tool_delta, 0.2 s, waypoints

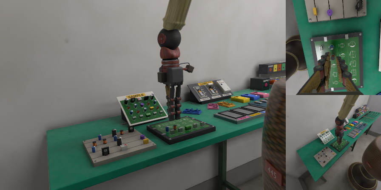R 97 231 726, 0 100 0, -38 0 92, 15. Base. Camera 1111, -1 20 98, 100 7 0

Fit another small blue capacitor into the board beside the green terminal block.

R544507492500500498506 B500500500
